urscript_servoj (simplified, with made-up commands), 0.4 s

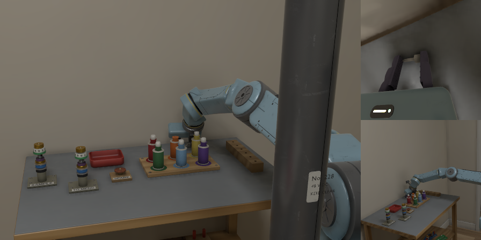R joints 7 80 38 33 -70 51 -161, 884 3 817, 54 -9 -84, -17 -99 0, 35. Torso joints 495. Base. Camera -416 413 1297, 92 -27 -28, -28 -96 0
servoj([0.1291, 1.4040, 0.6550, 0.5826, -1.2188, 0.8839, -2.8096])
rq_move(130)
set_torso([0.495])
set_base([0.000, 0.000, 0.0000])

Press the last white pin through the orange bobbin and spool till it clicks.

servoj([0.1261, 1.4055, 0.6549, 0.5780, -1.2182, 0.8860, -2.8109])
rq_move(181)
